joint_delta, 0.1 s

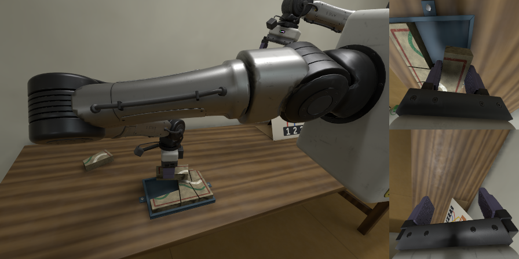R joints 107 18 -84 102 -72 89 -42, 444 23 467, 2 15 -99, 79 60 11, 94. L joints 19 81 -56 123 -119 66 133, 308 412 77, 0 0 -100, 100 -4 0, 49. Torso joints 464. Base. Camera -229 476 536, 85 -23 -47, -20 -97 10

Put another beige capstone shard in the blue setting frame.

R500500500500500501500500 L484530504468521460541490 B500500500
